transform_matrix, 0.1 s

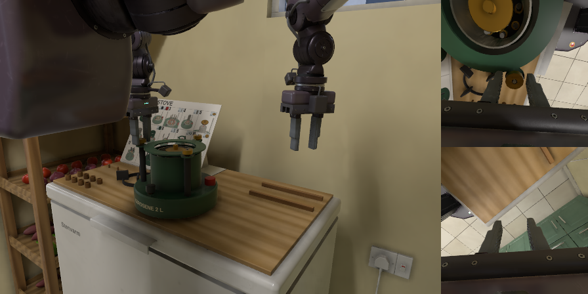R 459 -321 243, -1 1 -100, 74 -67 -1, 39. L 437 142 203, 0 0 -100, -100 0 0, 37. Base. Camera -220 -451 407, 86 44 -25, 46 -89 2
right matrix: 0.673 0.740 -0.006 0.459 0.740 -0.673 0.005 -0.321 0.000 -0.008 -1.000 0.243; gripper: 0.039
left matrix: -0.001 -1.000 0.001 0.437 -1.000 0.001 0.002 0.142 -0.002 -0.001 -1.000 0.203; gripper: 0.037
base: 0.000 0.000 0.000

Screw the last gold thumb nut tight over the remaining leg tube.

right matrix: 0.673 0.739 -0.006 0.459 0.740 -0.673 0.006 -0.321 0.000 -0.008 -1.000 0.243
left matrix: 0.482 -0.876 0.001 0.437 -0.876 -0.482 -0.002 0.142 0.002 0.000 -1.000 0.204
